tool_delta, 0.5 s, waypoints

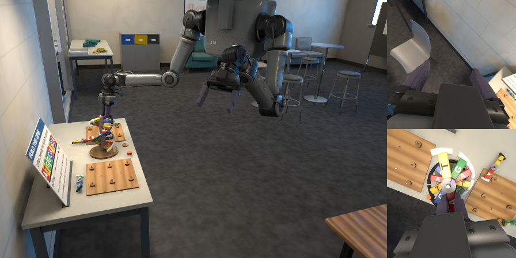R -497 627 1585, -13 98 -17, -80 0 60, 17. L 80 306 898, -35 65 -67, -89 0 46, 94. Base. Camera 854, 1 40 92, 100 -4 0

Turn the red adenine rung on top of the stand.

R500502501501500494483 L500500500 B500500500
